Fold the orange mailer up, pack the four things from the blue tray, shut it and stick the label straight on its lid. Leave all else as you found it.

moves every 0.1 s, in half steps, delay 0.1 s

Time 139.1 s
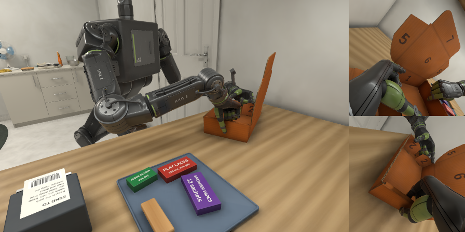C522 R546579411515598490558499581004t514531625i517553623m507545558r490543556l478542551e459549372 L574567455450511414414502551070t515512623i515399625m507457574r490459566l478461560e508574535

hold
hold
Lr500501499
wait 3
Lr501501500
hold
R495524498t502516496i501497499 L502490499
R497504499503500501500t502518495i501495498 L503474501
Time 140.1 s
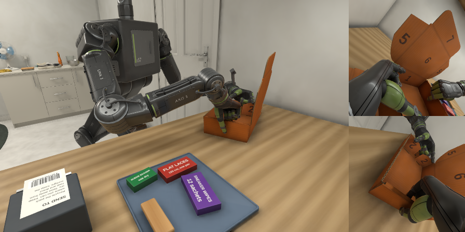C522 R546579410514598490558500581003t514531625i517552623m507545559r490543556l478542551e459548372 L575566455449511414414502551070t515512623i515399625m507457574r491460566l478461560e508574535

R498500501 L501476502
Lr499499500
hold
R498498501500500500500
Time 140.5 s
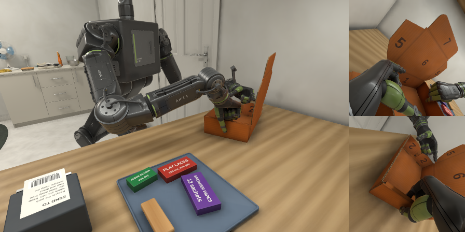C522 R546579410514598491558499581002t514532625i517552623m507546560r490543556l478542551e458548372 L575563455450511414414501551070t515512623i515399625m507457574r490460566l478461560e509573536

hold
hold
Rt502515495i501494498
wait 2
R498498501 L498496501
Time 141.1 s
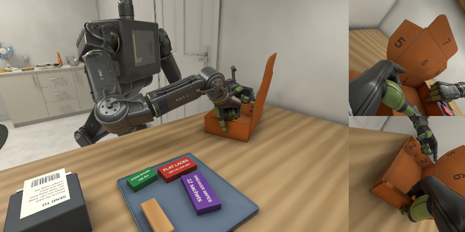C522 R546578410514598490558500582002t514533625i517553623m507546561r490543556l478542551e459548372 L575563455450511414414501551070t515512623i515399625m507457574r490460566l478461560e508573536

R498498501501500497500 L498492501
L498490501501502497500
R498498501502500499500 L499488503503504492500t501498501i500502501
R496498497 L499490503504506489500t500488501i500511500
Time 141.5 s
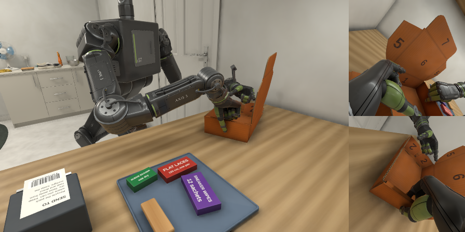C522 R546578410515598490558499581002t515533625i517553623m507546561r490543556l478542551e458548372 L575562455449513415415503552069t515512623i515399625m507457574r490460566l478461560e510573536

R491498491i501493497 L501492502503506488500i500511500
R486498480 L498492501503508488500t500488500i500510496
R481498469500498500500 L497492499504508489500t500492497i500510486
R474498459t502514496 L498494501504506489500t501489491i501511483
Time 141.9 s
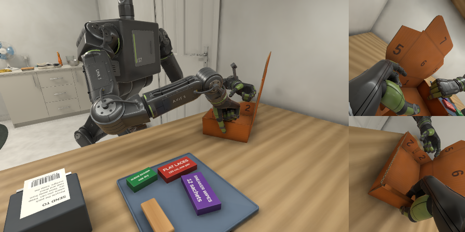C522 R544578406515598490557499582001t514534624i518553623m507546562r490543556l478542551e455548370 L575561456446520418418509557047t515497624i515415621m507457574r490460566l478461560e513571536

R469498455502498499500 L498494501503506488500t501487483i501510486
R468498451502498499500 L498494501503508488500t501490485i501503494
R468498449500498500500 L498492501503508488500t500494493i500500499
R469498450500498500500 L498492501504508489500t499498500i501504499m499499499r500500499l501500499
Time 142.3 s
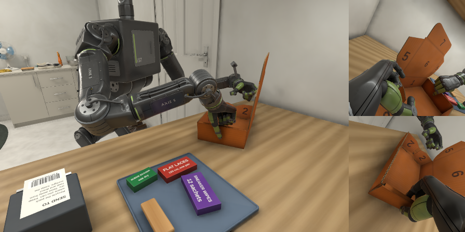C522 R537578396515598491556499583001t514534625i518553623m507546562r490543556l478542551e447545365 L575560456443527422423515561029t516484608i516423608m507457574r490460566l478461560e516570536

R471498454500498500500 L498494501504508489500t500497499i500502500m499499500r501500500l501500500
R475500463500498500500 L497494504503506488500t500499499i500503499r500500499l500500499
R480498472500498500500t503514496 L497492504503506488500t500502498i500499500r500500501l500500501
R484498481 L498492501503508488500t500502500i500499500
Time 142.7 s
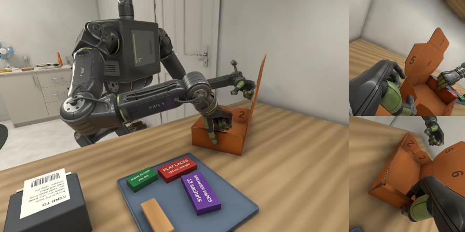C522 R532578387516598491555499584001t514534625i518553623m507546562r490543556l478542551e441543363 L574559456442534426428520566027t516482608i516426607m506456574r490460565l479461559e518568537

R490498489 L498494501504508489500t500499499
R496498495 L497494504504506489500
L497494504503506488500l500500499
L498494501503508488500
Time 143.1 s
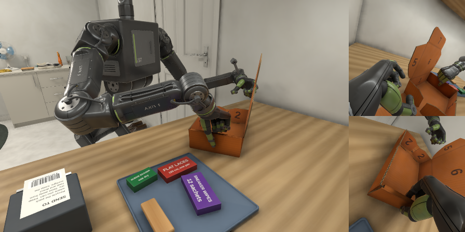C522 R531578385516598491555499584001t514534625i518553623m507546562r490543556l478542551e439543362 L574558456442541430433525570026t516482607i516425607m506456574r490460566l479461560e521567537

L498494501504508489500
L496492502504506489500
L496492502503506488500
R498498501
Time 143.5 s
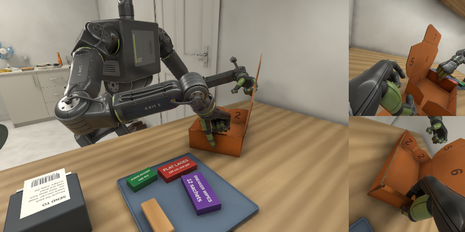C522 R531578385516598491555499584001t514534625i518553623m507546562r490543556l478542551e439543362 L574558457442548434439528574026t516482607i516425607m506456574r490460566l479461559e523565537

L498498501501502497500
L498498501
hold
Rt503512496
R496496502501496502500t501505499i500497499 L496498506502506490500
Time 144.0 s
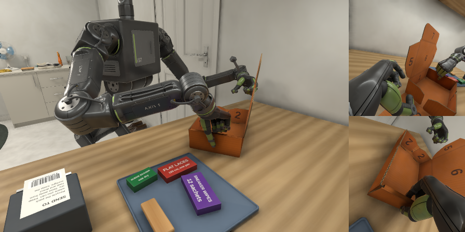C522 R531578385516598491555499584001t514534625i518553623m507546562r490543556l478542551e439543362 L574558457442549435440529575026t516482607i516425607m506456574r490460566l479461559e524565537

R494494501502494504500t500499500i500501500m500500501 L494500512507512479500
R494492501502492504500t500498500i500503500 L492502515509516473500
R495490503503492505500t500496499i500505500 L490504516510516471500
R496480502502494504500t501487499i499515501m500500502r500499502l500499501 L489504514510516471500
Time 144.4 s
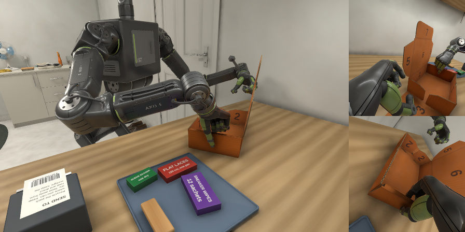C522 R530577385513599493550500586005t514531625i518555624m507546563r490543556l478542551e441542362 L573559459445561443453533582026t516482607i516425607m506456574r490460566l479461559e526562539

R496468502t501477499i499528502m500499506r500498506l501498505 L491502513510516471500
R496454502t501477500i498527502r500499504l501499504 L491504513510516471500
R500440504i499518501m499498508r500497504l501499506 L491506513510516471500
R501448511500504500500i499508500m499499506r500498504 L491508513510516471500
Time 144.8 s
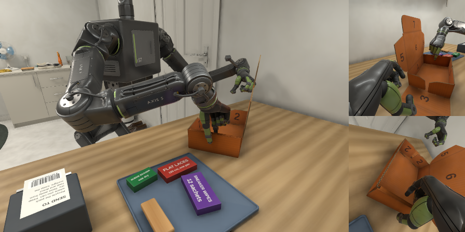C522 R529569386512599493549500587040t515509624i516583626m507545568r490542561l478540555e443539360 L571561462455577455471535589026t516482607i516425607m506456574r490460566l479461559e528560542

R504466518501510502500t500498500l500499504 L492508511510516471500
R506482526503518501500m500500502l500500502 L492512511510516471500
R509492533503524501500m500500501r500500502 L492516511510516471500
R509500538503528501500 L493520508510516471500
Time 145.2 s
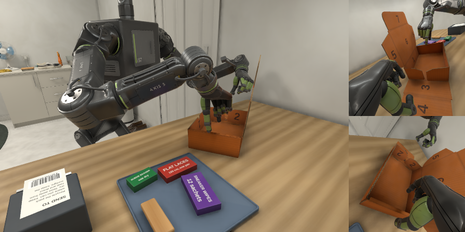C522 R531563390511599493558499582046t515505624i515588626m506544574r490540564l478539559e444539361 L570564465469589466490532594026t516482607i516425607m506456574r490460566l479461559e529559544

R509502538502528499500r500501501 L495522507510516471500
R509504538500528500500 L494524505510516471500
R508506536501528502500 L494526505510516471500
R509510531503528501500 L495528504510516471500
